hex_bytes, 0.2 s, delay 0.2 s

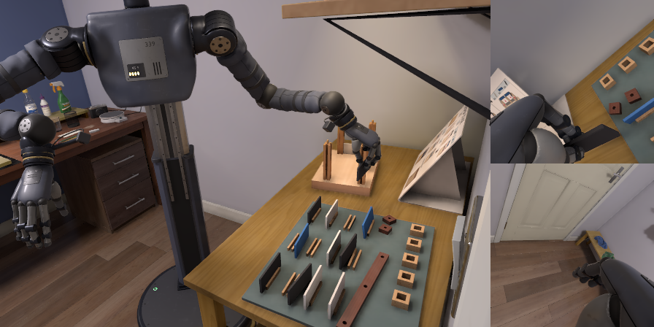R -467 412 640, 0 100 0, 12 0 -99, 96, tips 15 -12 123, 21 106 124, 4 106 125, -13 107 122, -28 104 102. L 338 489 983, 7 99 12, -87 0 49, 2, tips 14 -37 125, 25 -52 126, 6 -55 126, -10 -42 59, -22 -40 53. Base. Camera 664, -4 42 91, 100 9 0

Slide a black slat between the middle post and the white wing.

8008008008008008000008008008008008008008008008008008008008008008005C17E777D7F78107CFFFF800800800800800800800800800800800800800800800800800800
